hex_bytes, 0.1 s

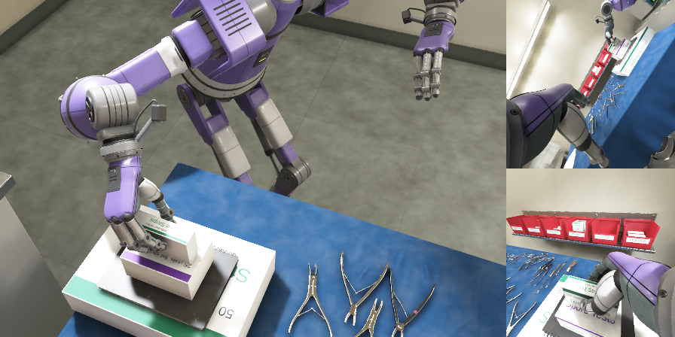R -150 681 458, 52 83 -20, -35 0 -94, 27, tips 15 24 125, 21 66 126, 4 66 125, -12 65 122. L 366 678 814, 14 80 -58, 54 43 72, 96, tips 15 12 123, 21 -106 124, 4 -106 125, -13 -107 122. Camera 870, 0 75 66, 100 1 0

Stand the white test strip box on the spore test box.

800800800800800800B0A8027EF8058008008008008108027FF80F801800800800800800800000800800800800800800800800800800800800
